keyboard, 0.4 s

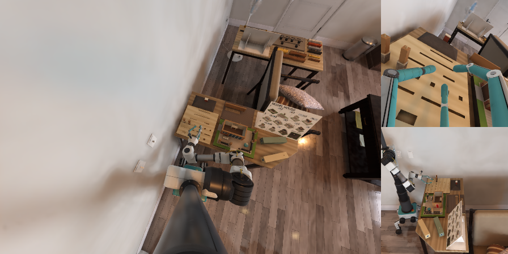R 70 1101 420, 32 37 87, 94 0 -34, 42, tips 0 -27 199, 23 14 200, -24 14 200. Base. Camera 1212, 0 93 36, 100 0 0

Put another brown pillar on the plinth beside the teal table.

> a59 f21 w35
